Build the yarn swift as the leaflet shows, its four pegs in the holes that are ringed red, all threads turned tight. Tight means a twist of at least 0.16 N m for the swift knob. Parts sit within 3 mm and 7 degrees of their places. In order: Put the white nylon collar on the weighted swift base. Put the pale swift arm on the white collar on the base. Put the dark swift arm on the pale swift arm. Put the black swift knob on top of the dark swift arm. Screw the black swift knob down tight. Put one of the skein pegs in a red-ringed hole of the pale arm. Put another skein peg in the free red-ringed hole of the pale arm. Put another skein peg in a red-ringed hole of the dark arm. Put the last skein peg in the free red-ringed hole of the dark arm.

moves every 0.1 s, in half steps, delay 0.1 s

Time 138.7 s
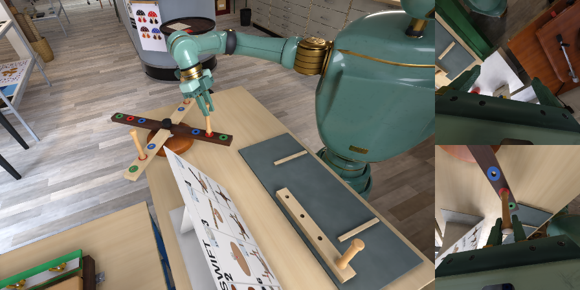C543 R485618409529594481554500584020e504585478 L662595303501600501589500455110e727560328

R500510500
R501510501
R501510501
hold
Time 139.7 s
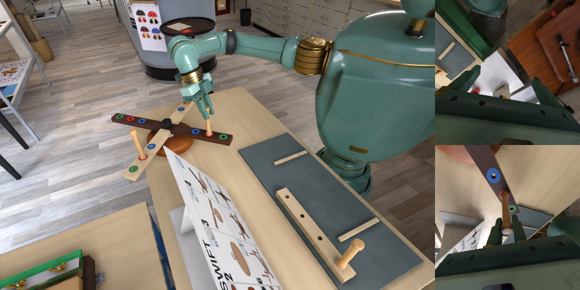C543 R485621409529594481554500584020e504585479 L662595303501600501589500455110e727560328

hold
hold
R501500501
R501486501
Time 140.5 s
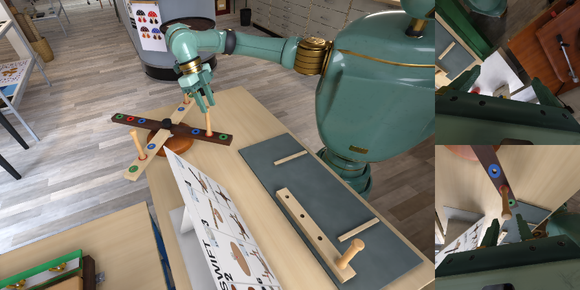C543 R485609407530594481553500585036e502584475 L662595303501600500589500455110e727560328

R539462428497498492500
R556486410495498493500
R564498407495498493500
R566502408495498493500e479494443
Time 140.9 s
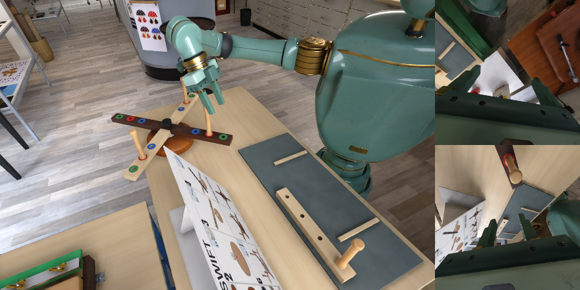C543 R495604390535591479552500585046e497583463 L662595303501600501589500455110e727560328

R567504407495498493500e483494438
R567506407e486498435
R567510407496500496500e487502428
R567510407495500493500
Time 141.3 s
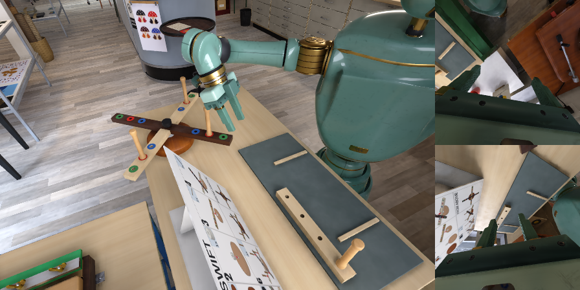C543 R509605370538590478551500586046e494583448 L662595303501600500589500455110e727560328

R567510409495500493500
R567510409494498495500
R567512409494498495500
R568514408495500493500
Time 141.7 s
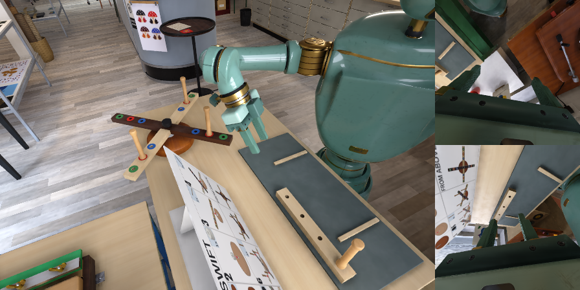C543 R523608351542587476550500587046e493584431 L662595303501600500589500455110e727560328

R568516408497500494500
R568514411496500496500
R568516411494500495500
R568516411494500495500
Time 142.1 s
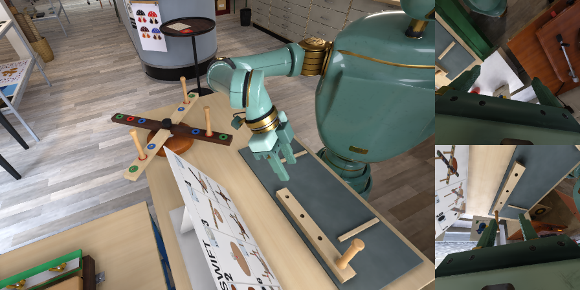C543 R535610334545586475549499587046e496586417 L662595303501600500589500455110e727560328

R570518412497500494500
R570520412497500494500
R570522412494500495500
R569524416494500495500
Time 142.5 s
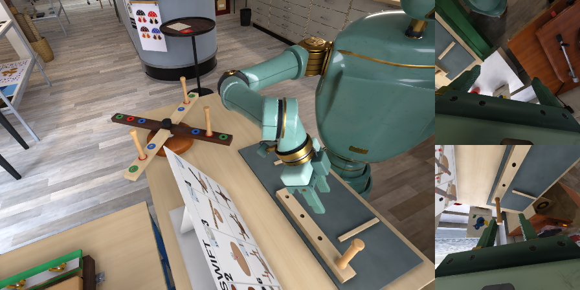C543 R551615313549583473548499587046e507590394 L662595303501600500589500455110e727560328

R567526421496500496500
R561526431496500496500
R551526444496500496500
R537522463496500496500
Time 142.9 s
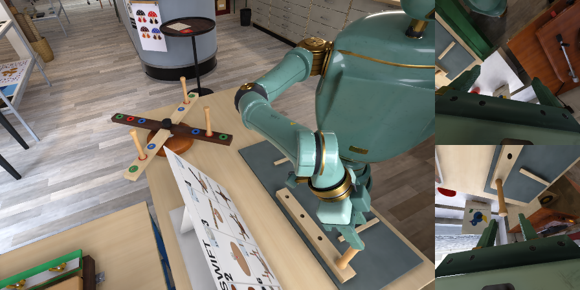C543 R564620298553580472548499588046e518592381 L662595303501600501589500455110e727560328

R518512484
hold
hold
R500500500
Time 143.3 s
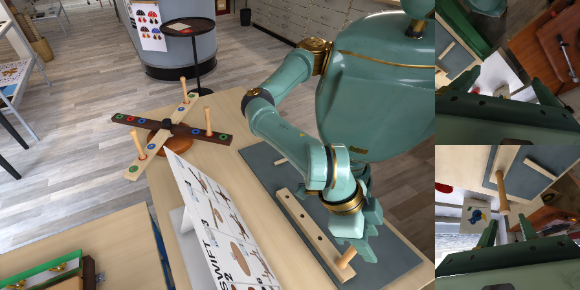C543 R566622296553580471548500588046e520594380 L662595303501600501589500455110e727560328

R500506500
R503520500
R503530500
R503532500
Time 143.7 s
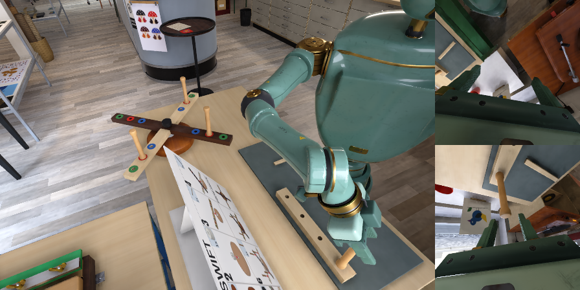C543 R567625296553580471548500588046e520596380 L662595303501600501589500455110e727560328

R501528501
R500526503
R499526501
R499528501
